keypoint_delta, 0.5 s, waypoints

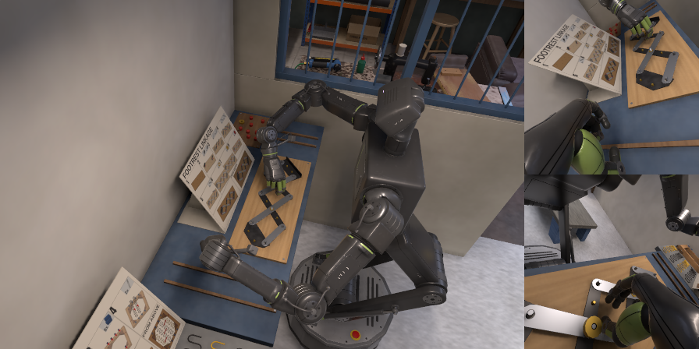R 107 1111 1021, 0 100 0, 35 0 -94, 21, tips 17 35 122, 24 72 125, 6 71 125, -10 40 66, -22 39 60. L -88 1031 628, 0 100 0, 17 0 -99, 18, tips 17 -24 106, 17 -70 108, 6 -43 74, -10 -40 66, -21 -39 60. Base. Camera 1950, 3 71 70, 100 -4 0

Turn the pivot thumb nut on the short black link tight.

R530503520493499517506499483t494482503i500499500r500500500l500500500 L501499502500500496499500505t500501500i500499500m500500500r500500500l500500500 B500500499
